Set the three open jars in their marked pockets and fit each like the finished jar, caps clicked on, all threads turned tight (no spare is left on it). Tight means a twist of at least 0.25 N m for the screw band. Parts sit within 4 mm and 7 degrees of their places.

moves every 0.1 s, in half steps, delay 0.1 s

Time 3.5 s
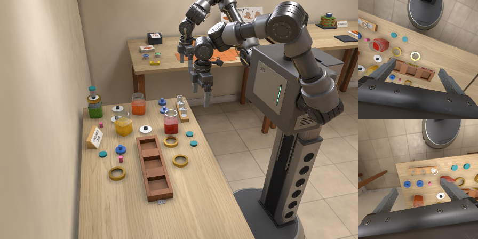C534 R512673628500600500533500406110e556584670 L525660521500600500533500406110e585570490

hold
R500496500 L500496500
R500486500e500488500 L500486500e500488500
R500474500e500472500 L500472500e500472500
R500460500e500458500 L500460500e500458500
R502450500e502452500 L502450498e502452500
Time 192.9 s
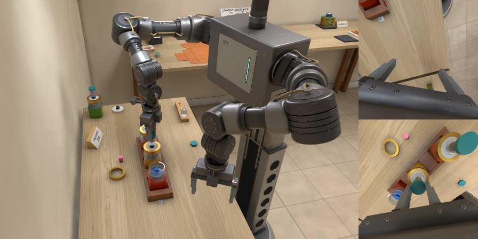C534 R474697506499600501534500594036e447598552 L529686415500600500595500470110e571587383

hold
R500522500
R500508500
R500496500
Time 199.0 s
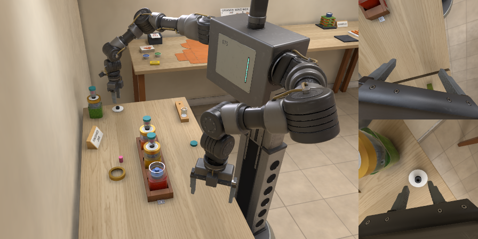C534 R415725627500600500520500598049e461616641 L528686415500600500595500470110e571586383

hold
hold
R502520500500496500500
R502542498500492500500
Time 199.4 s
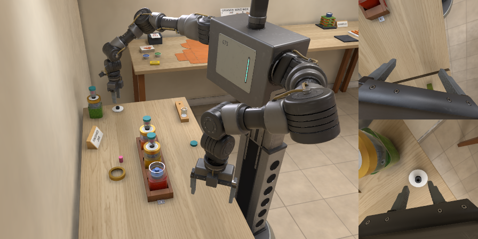C534 R415725626500600500520500598049e461617641 L528686415500600500595500470110e571586383

R504556498
R500556498500496500500
R500546500
R500532500500500500469
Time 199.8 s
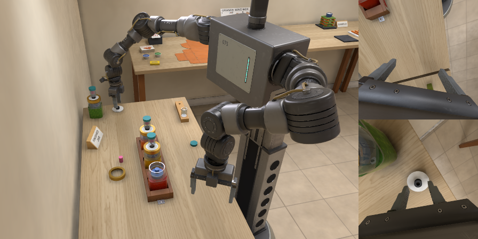C534 R415736626500600500516500599049e458623636 L528686415500600500595500470110e571586383

R502516500500504500500
R500504500500508500500
hold
hold
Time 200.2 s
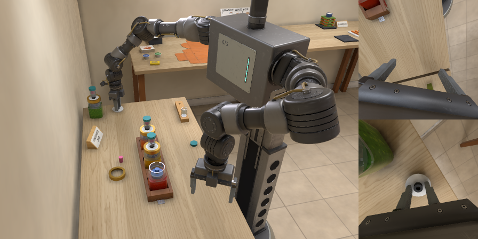C534 R415739626500600500520500598021e458624635 L528686415500600500595500470110e571586383

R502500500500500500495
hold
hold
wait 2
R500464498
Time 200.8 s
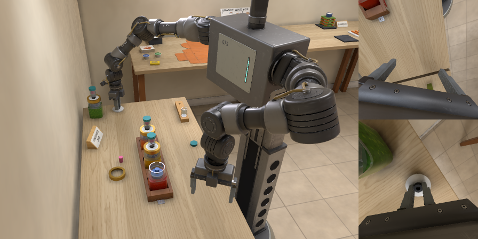C534 R415739626500600500520500598020e458624636 L528686415500600500595500470110e571586383

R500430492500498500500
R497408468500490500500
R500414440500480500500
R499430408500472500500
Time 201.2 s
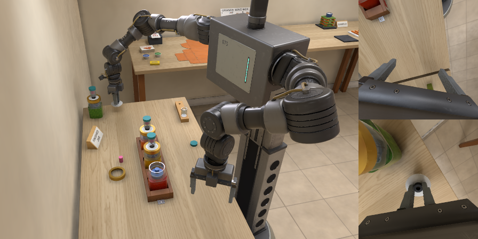C534 R415724621500600500514500599021e460616640 L529686415500600500595500470110e570586383

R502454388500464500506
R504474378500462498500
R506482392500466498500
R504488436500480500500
